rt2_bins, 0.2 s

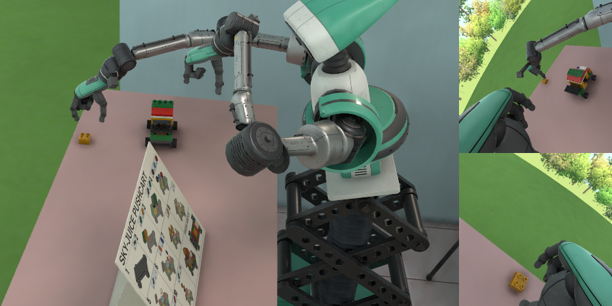R 766 -99 87, -3 0 -100, 100 6 -3, 36, tips 15 11 124, 15 82 125, 6 43 74, -10 40 66, -21 39 60. L 436 61 325, -1 1 -100, -90 43 1, 53, tips 15 0 125, 15 -93 126, 6 -44 74, -10 -40 66, -22 -39 59. Base. Camera 349 1708 1251, 0 -82 -57, -100 -6 8

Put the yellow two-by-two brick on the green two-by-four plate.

0 134 130 115 129 127 128 158 128 128 128 128 128 128 128 128 128 128 128 128 128 128 128 128 128 128 128 128 128 113 128 128 128 128 128 128 128 128 128 128 128 128 128 128 128 128 128 128
